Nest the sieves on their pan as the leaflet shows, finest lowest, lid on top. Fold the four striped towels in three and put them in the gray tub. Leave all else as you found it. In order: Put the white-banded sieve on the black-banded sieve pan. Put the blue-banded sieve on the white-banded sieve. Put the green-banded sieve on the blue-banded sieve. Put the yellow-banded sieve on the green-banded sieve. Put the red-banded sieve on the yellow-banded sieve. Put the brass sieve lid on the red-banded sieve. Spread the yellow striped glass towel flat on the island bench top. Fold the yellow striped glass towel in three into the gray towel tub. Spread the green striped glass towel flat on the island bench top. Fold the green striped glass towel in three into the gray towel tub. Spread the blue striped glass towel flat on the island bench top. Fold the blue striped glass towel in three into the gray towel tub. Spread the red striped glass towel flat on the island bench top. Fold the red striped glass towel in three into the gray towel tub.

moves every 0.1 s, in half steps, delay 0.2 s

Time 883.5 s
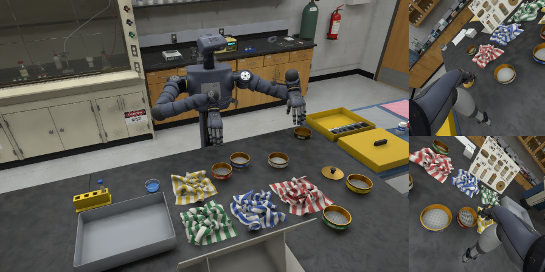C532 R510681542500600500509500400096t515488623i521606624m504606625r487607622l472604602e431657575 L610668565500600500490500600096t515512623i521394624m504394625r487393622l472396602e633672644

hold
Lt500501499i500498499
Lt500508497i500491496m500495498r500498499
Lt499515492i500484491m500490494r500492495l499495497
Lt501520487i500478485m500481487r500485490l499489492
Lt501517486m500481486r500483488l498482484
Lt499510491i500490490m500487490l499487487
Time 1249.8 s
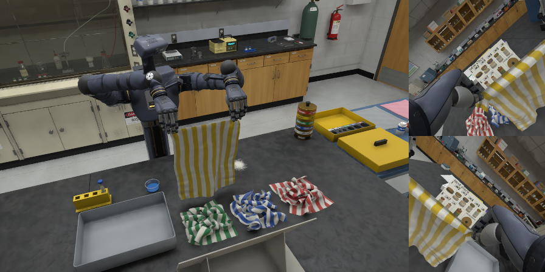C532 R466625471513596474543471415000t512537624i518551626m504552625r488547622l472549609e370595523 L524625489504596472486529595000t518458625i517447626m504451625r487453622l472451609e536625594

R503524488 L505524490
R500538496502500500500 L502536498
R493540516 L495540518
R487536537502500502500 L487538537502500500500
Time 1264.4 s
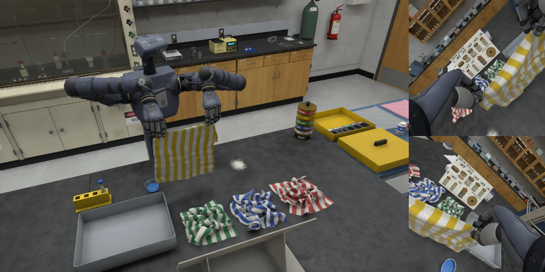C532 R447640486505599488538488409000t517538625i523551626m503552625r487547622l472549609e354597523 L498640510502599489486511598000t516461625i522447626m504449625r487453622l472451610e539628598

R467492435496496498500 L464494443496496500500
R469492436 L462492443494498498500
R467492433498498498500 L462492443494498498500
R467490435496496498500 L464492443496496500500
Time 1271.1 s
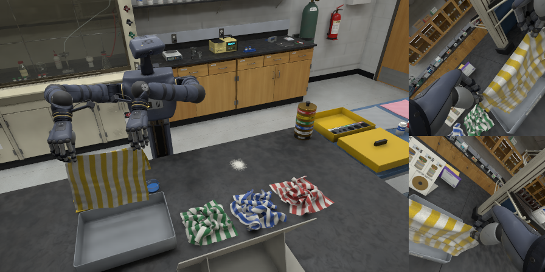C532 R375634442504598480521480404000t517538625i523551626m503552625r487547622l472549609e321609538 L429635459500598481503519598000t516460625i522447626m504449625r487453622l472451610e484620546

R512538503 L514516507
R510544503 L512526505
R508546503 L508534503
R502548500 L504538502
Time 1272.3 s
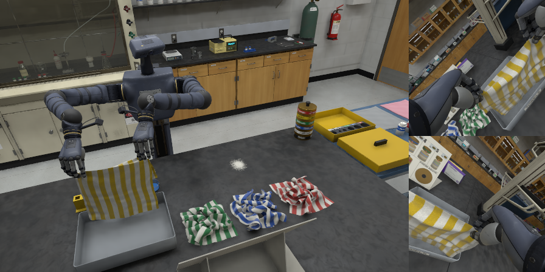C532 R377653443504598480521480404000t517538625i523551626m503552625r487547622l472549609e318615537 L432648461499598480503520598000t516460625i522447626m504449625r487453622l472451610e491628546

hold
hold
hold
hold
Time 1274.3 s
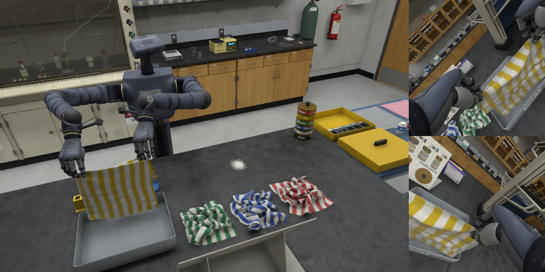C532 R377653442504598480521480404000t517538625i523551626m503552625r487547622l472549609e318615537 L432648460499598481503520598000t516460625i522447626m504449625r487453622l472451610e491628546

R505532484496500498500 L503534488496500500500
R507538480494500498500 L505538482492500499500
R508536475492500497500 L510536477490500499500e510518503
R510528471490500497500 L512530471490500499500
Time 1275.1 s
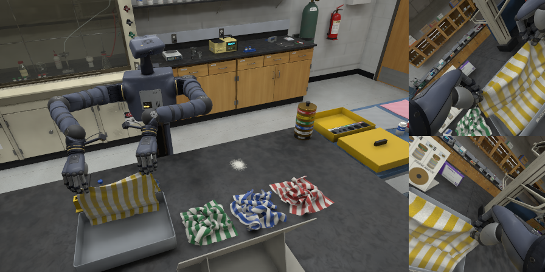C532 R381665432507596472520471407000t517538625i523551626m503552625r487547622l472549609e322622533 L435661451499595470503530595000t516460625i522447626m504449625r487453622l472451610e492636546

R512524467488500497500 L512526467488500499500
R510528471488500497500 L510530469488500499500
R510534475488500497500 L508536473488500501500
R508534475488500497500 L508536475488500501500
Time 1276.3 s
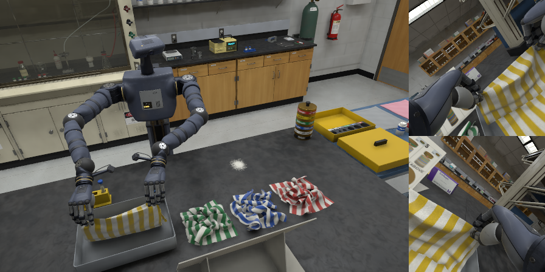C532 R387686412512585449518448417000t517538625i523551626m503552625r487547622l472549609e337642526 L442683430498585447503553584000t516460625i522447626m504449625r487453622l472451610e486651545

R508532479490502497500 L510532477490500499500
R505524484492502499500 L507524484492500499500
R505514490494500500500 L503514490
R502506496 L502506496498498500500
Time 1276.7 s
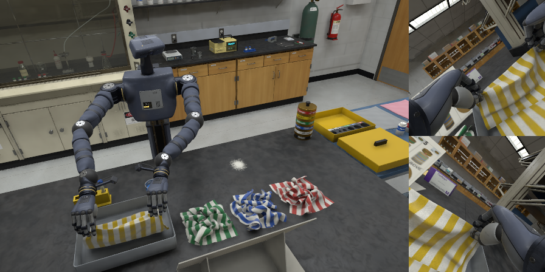C532 R389693407513581443517441421000t517538625i523551626m503552625r487547622l472549609e345652525 L443690425498580440503560580000t516460625i522447626m504449625r487453622l472451610e480657545

hold
L500500500498500500500
hold
hold
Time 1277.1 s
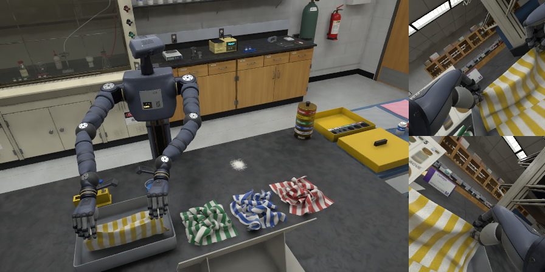C532 R390695406513580441517440422000t517538625i523551626m503552625r487547622l472549609e348655525 L443691424498579439503561579000t516460625i522447626m504449625r487453622l472451610e477658545

hold
hold
R498494502 L500496502
R498490504502500500500 L500496504502500500500
R495482508 L502494506504500500500
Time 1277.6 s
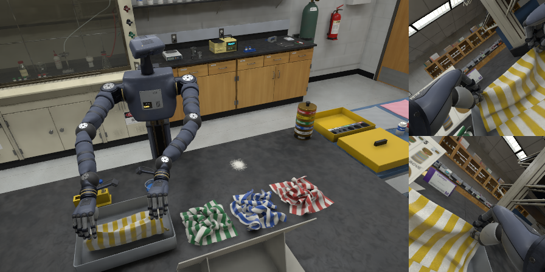C532 R390695406513580441517440422000t517538625i523551626m503552625r487547622l472549609e348655525 L443691423498579439503561579000t516460625i522447626m504449625r487453622l472451610e477658545

R495474510502500502500 L499492508504500500500
R495472512504500502500 L497490508504500500500
R495472514506500500500 L497492510504500500500
R495472514506500500500 L497492510506500500500
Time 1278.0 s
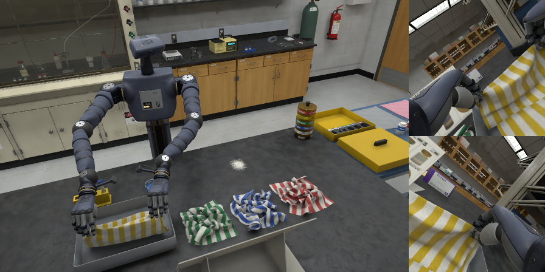C532 R389691407513580442517441421000t517538625i523551626m503552625r487547622l472549609e344652525 L443690425498580441503559580000t516460625i522447626m504449625r487453622l472451610e479658545

R493474516506500502500 L497492512508500501500
R492482521510500503500 L495494518510500499500
R490490525514500503500e478458504 L492500525512500499500
R492498525514498503500e482462503 L492506527514500499500
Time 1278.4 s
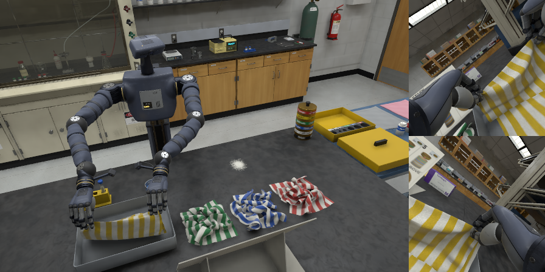C532 R388685411512583445518444419000t517538625i523551626m503552625r487547622l472549609e339645526 L443689427498583444503556583000t516460625i522447626m504449625r487453622l472451610e482656545

R492506525514500503500 L492510525514500499500
R492512525514500503500 L492512521514500499500
R492510521512500503500 L493512520512500501500
R495510516508500503500 L495508516510500501500
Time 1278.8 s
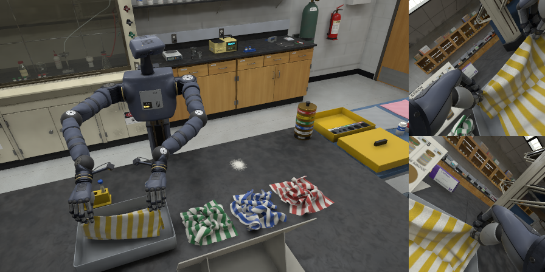C532 R386685417510588454519453414000t517538625i523551626m503552625r487547622l472549609e335638526 L441690433499588453503547588000t516460625i522447626m504449625r487453622l472451610e485655546

R497504510506500502500 L497506512e504492498
R498502506 L498502506502500500500
hold
hold
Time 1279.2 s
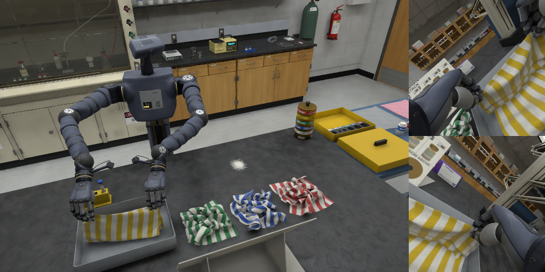C532 R384687420509591460520459411000t517538625i523551626m503552625r487547622l472549609e333636527 L440692436498591459503541591000t516460625i522447626m504449625r487453622l472451610e486654546

hold
hold
R500502502 L500502502502500500500
R498508506504500500500 L498506506504500500500
R495516510508500501500 L493512510506500498500
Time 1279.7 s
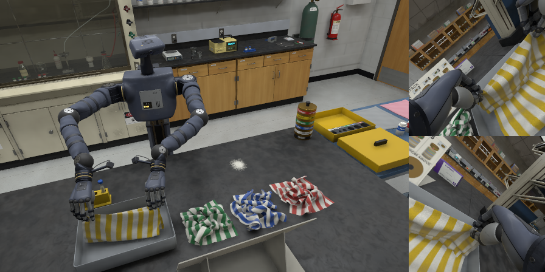C532 R384688421508592461520460411000t517538625i523551626m503552625r487547622l472549609e332636527 L440692437498591460503540591000t516460625i522447626m504449625r487453622l472451610e486653546

R493520514508500501500 L491516513510500499500
R493524516510500503500 L491520515510500499500
R491528517510500503500 L491520517510500499500
R493528518510500503500 L491522517512500499500
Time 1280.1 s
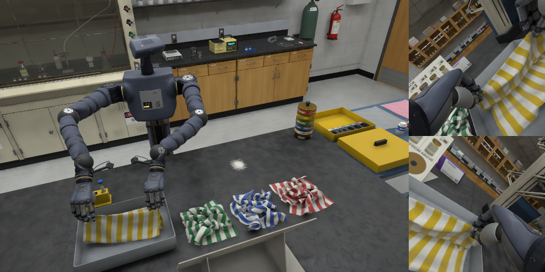C532 R383692423508594466520465409000t517538625i523551626m503552625r487547622l472549609e332636527 L438695439499594465503535594000t516460625i522447626m504449625r487453622l472451610e485654546

R493528518512500503500 L493520518512500501500
R495526516512500501500 L493522518512500501500
R495528516510500501500 L495522518510500499500
R497528516510500503500 L495522518510500499500
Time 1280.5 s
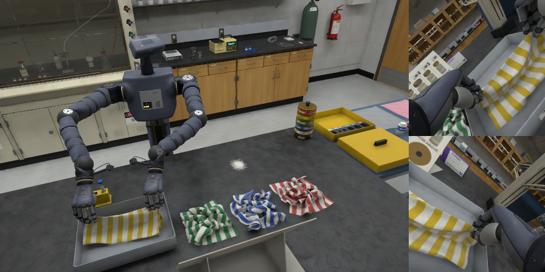C532 R381698427506596473520473406000t517538625i523551626m503552625r487547622l472549609e331637528 L436700443499596473503527596000t516460625i522447626m504449625r487453622l472451610e485655546

R497528516510498503500 L493522518510500501500
R495528516510498503500 L493522518510500501500
R495526514510500503500 L495520516510500499500
R497518510 L495514512
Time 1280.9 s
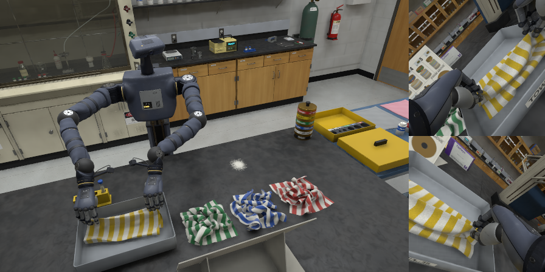C532 R380704431505598481522480404000t517538625i523551626m503552625r487547622l472549609e331638528 L435706447499598481503519598000t516460625i522447626m504449625r487453622l472451610e484656546

R497510508504500500500 L497510508504500500500
R498504504 L500504506
hold
R502500500 L500500500
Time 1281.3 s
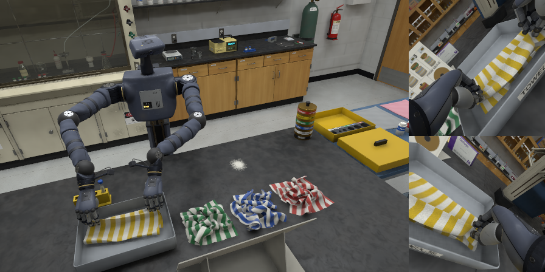C532 R379708433504599485522485404000t517539625i523551626m503552625r487547622l472549609e331639528 L434709450500599485503515599000t516460625i522447626m504450625r487453622l472451610e483657546

hold
hold
Rt501522491i497488495m501494497r500501500l500501500 Lt501479491m501505498r500499500
Rt500512495i498497498m501501499r500507500l499506500 Lt500489495i499505497m500498499r500493501l499495500
Rt499496499i499509500m501510500r499516500l498518501 Lt499505499i499489501m500488500r499486501l499486501
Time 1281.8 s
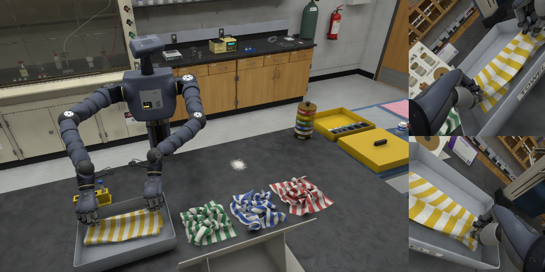C532 R380708433504599485522485404000t517539625i523551626m503552625r487547622l472549609e331639528 L434709450500599485503515599000t516460625i522447626m504450625r487453622l472451610e483658546

Rt499487500i499513499m501514500r499520501l500519500 Lt499515500i499484501m500487500r500484500l499478501
Rt499484500i499516499m500514500r501512500l501513500 Lt499517500i499485499m500484500r501489499l501484500
Rt499488501i500511500m500508500r501508499l501507499 Lt500512501i500492499m500491501r501491499l501493499
Rt500496500i500505500m500503500r501503499l501504499 Lt500504500i500498498r500494500l501498499
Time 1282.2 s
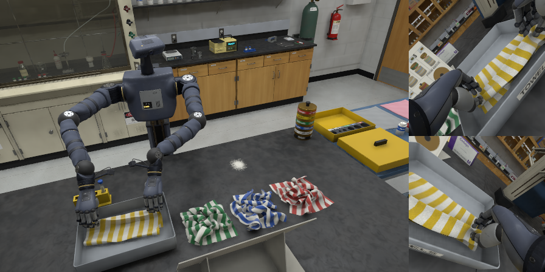C532 R380708433504599485522485404015t516532624i521561625m504564625r486564623l471566610e331639528 L434709450500599485503515599016t515467624i521435627m504438625r487439622l471434611e483658546

hold
Rt500501500l501501500 Li500501500
hold
hold
R500492500 L500490500
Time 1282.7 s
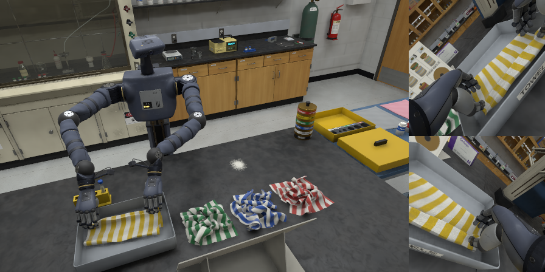C532 R380708433504599485522485404029t515525624i521569625m504569625r488569622l473571609e331639528 L434709450500599485503515599029t515475624i521431625m504431626r487431622l472430610e483658546

R500480500 L500478502
R500462500 L500462502
R500448500502502502500 L500448504502500500500e508468495
R498442504 L499440508504500500500
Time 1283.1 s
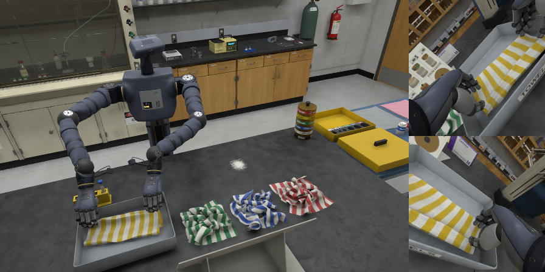C532 R380705433504599485522485404028t515525624i521569625m504569625r488569622l473571609e330638528 L434705450500599485503515599029t515475624i521432625m504431626r487431622l472430610e484657546

R497440508504500502500 L499438510504500500500
R495440512506500500500 L497440512504500500500
R497444512506500500500 L495444512506500500500
R497458510 L495458510
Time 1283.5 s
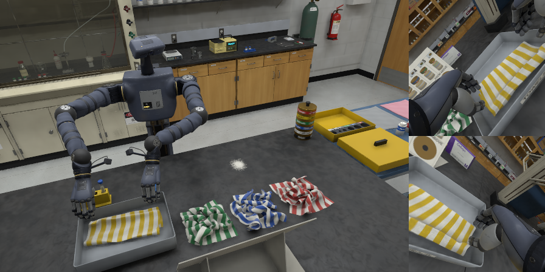C532 R379693434502599488521487403028t515525624i521569625m504569625r488569622l473571609e329632529 L434692452499599487503513599028t515475624i521432625m504431626r487431622l472430610e486650545

R498474506502500500500 L498474506502500498500
R500490502 L500488502
R500496500
hold
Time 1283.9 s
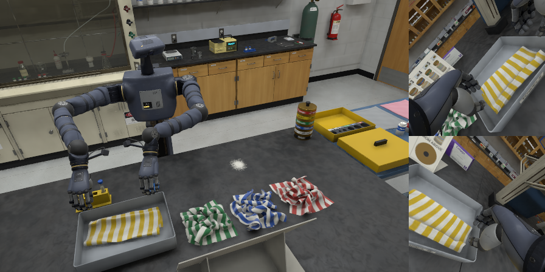C532 R379684436502599490521490403028t515525624i521569625m504569625r488569622l473571609e327628530 L433684453500599490503510599028t515475624i521432625m504431626r487431622l472430610e486645545

L500500500
R502500500t500495500i500504500m500504500r500505500l500505500 L502500500t500504500i500495500m500496499r500495500l500495500
R510500503t500492500i500507500m500507500r500508500l500508500 L512500503t500507500i500493500m500494499r500493500l500493500
R520502505502500502500 L526502506502498500500
R535502509m500504500 L547504512504496500500m500497500
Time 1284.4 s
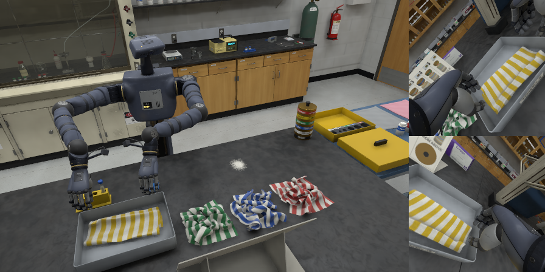C532 R379684436502599490521490403030t515525624i521569625m504570625r488570622l473572609e327628530 L433684453500599490503510599030t515475624i521431625m504430626r487430622l472429610e486645545

R551502510502500500500 L567504515504494502500e553502516
R561502513504498500500 L579506516502492502500e563496521
R563502515504500502500 L581506516502492500500e559500522
R561504515504500500500 L579508518504494500500
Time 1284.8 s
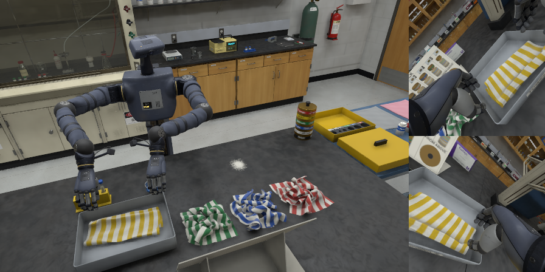C532 R386685437502600491521491403043t515518624i521576625m504576625r487577622l473579609e331627528 L442685456500600492500508600042t515481624i521425625m504425625r487424622l472423610e494646547

R557502514504500500500 L579510516504494500500
R555504514 L579516514504494500500
R557506512502500500500 L577520514506494500500
R553508512504500502500 L575526512504494500500
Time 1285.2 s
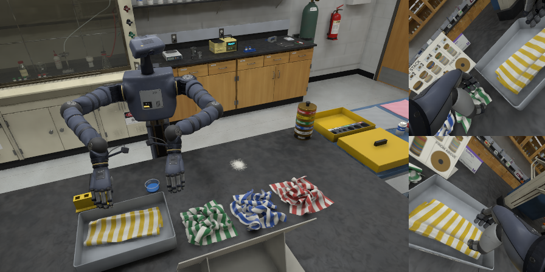C532 R399686440501600495521495402043t515518624i521576625m504576625r487577622l473579609e340627526 L460687459500600494495506600042t515482624i521425625m504425625r487424622l472423610e507647552

R549508512504500502500 L575530510504494500500e534506523
R547508512504498500500 L574534507504494500500
R545508511504500500500e540500497 L572532505504494500500
R543508511e540498497 L570534507504496500500
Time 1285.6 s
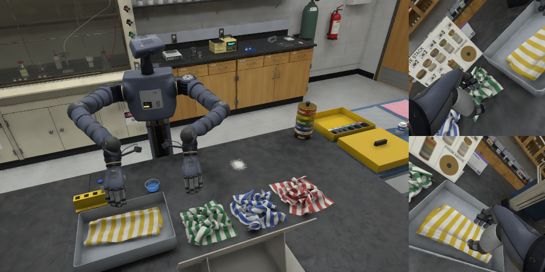C532 R411687443500600497521497402043t515518624i521576625m504576625r487577622l473579609e349627524 L477693462500600497490503599042t515482624i521425625m504425625r487424622l472423610e516649558

R541508509502500500500 L568532507502496500500
R531506508 L550524506502496500500
R520502505 L530514504
hold
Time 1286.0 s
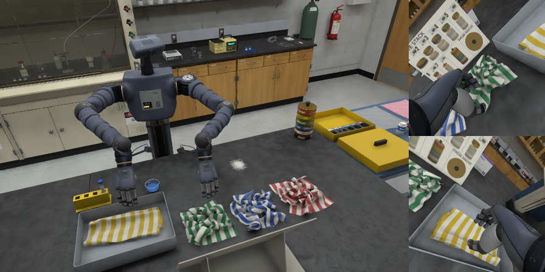C532 R421689445500600499522500402043t515518624i521576625m504576625r487577622l473579609e357628524 L493700463499600500487500599042t515482624i521425625m504425625r487424622l472423610e521652562

R500500500 L502500500
R500500500
R502500500502500500500
hold
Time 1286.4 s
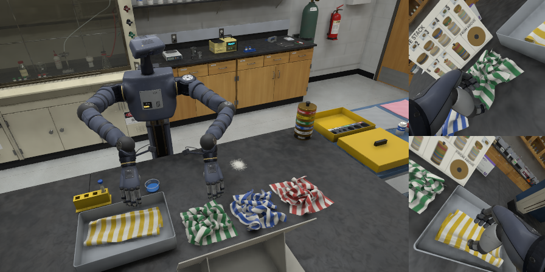C532 R423689446500600500522500402043t515518624i521576625m504576625r487577622l473579609e359628524 L497702463499600500486500599042t515482624i521425625m504425625r487424622l472423610e522653563

hold
L498504502t500499500r500502500l500501500
L498512502t500495500i500503500m500501500
L500524504t500498500i500501500
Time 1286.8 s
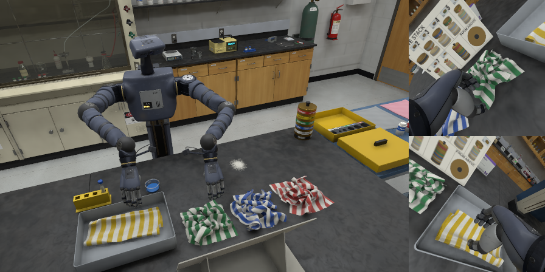C532 R424690446500600501522501402043t515518624i521576625m504576625r487577622l473579609e360628524 L497702463499600500485500599042t515482624i521425625m504425625r487424622l472423610e522653563

L500532504t500495499i500503499
L500536504500498498500t500501500i500499500
L500538504i500499500
L500538500498500500500
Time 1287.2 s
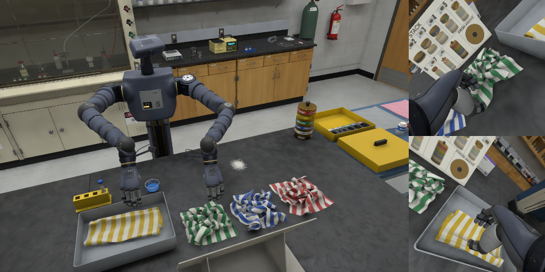C532 R424690446500600501522501402043t515518624i521576625m504576625r487577622l473579609e360628524 L497707464499600500485500599037t515478624i521427625m504426625r487426622l472424610e522655564

L502536496
L507530486
L508524479e479502482
L505518482
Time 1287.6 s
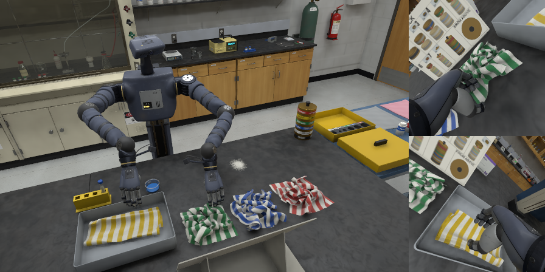C532 R424690446500600501522501402043t515518624i521576625m504576625r487577622l473579609e360628524 L497715464500600500485500599038t515479624i521426625m504426625r487426622l472424610e521659564

L503510490
hold
hold
hold
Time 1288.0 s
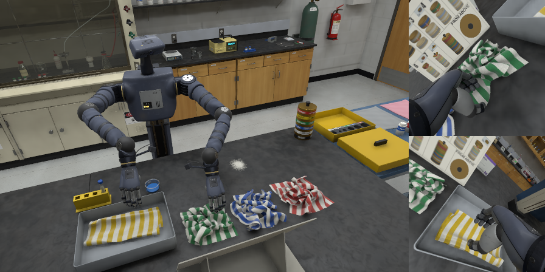C532 R424690446500600500522501402043t515518624i521576625m504576625r487577622l473579609e360628524 L499719460500600500485500599039t515480624i521426625m504426625r487426622l472424610e517659561

L500506500
Lt500497500i500504500m500503500r500504500l500503500
Lt500496500m500504500r500505500l500504500
Li500505500r500505500
Lt500496500i500505500m500504500r500505500l500504500
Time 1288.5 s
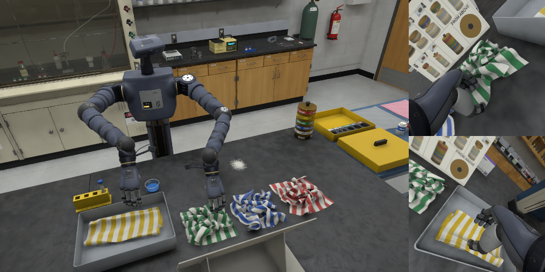C532 R424689446500600500522501402043t515518624i521576625m504576625r487577622l473579609e360628524 L498719460500600500485500599038t515480624i521427625m504427625r487427622l472424610e517659561

Lt500496500i500505500m500504500r500505500l500505500
Li500505500m500504500r500505500l500505500
Lt500496500i500505500m500504500r500505500l500505500
Lt500496500i500505500m500504500r500505500l500506500
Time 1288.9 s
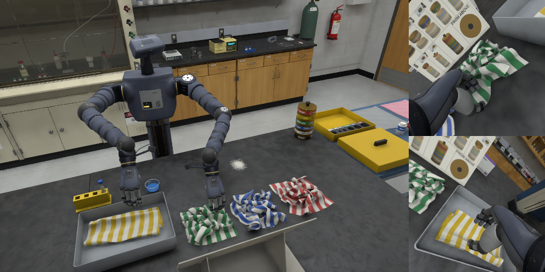C532 R424689446500600500522501402043t515518624i521576625m504576625r487577622l473579609e360628524 L498719460500600500485500599030t515477624i521432625m504431625r487433622l472429610e517659561

Lt500496500i500505500m500504500r500505500l500506500
Lt500495500i500505500m500504500r500505500l500506500
Lt500495500i500505500m500504500r500505500l501506500
Lt501495500i500505500m500504500r500505500l501506500
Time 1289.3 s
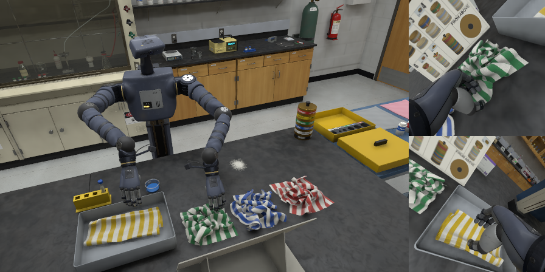C532 R424689446500600500522501402043t515518624i521576625m504576625r487577622l473579609e360628524 L498719460500600500485500599021t515473624i521439625m504437625r487440622l472437610e517659561

Lt501495500i500506500m500504500r500506500l500506500
Lt500495500i500506500m500504500r500506500l500506500
Lt500495500i500506499m500504500r500506500l500506499
Lt500495500i500506499m500504500r500505500l500505499
